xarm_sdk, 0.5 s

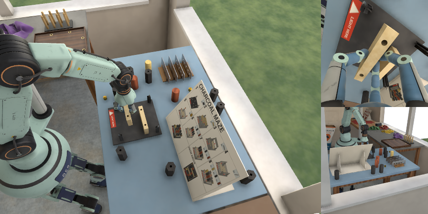R 309 280 93, 0 -1 -100, 91 42 0, 18, tips 0 -22 147, 11 10 143, -11 10 143. Base. Camera 540 -223 932, -8 54 -84, 99 16 1
arm.set_servo_cartesian([309.3, 279.8, 92.9, -179.9, 0.4, 114.9])
arm.set_gripper_position(108)
arm.move_thumb(0.0, -22.5, 146.6)
arm.move_index(10.6, 9.6, 143.1)
arm.move_middle(-10.7, 9.6, 143.0)
base.move(0.0, 0.0, 0.0)

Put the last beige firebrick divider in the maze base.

arm.set_servo_cartesian([310.3, 283.0, 80.6, -176.3, 0.1, 114.0])
arm.set_gripper_position(18)
arm.move_thumb(0.0, -10.4, 141.7)
arm.move_index(5.2, 3.3, 139.3)
arm.move_middle(-5.8, 3.3, 139.3)
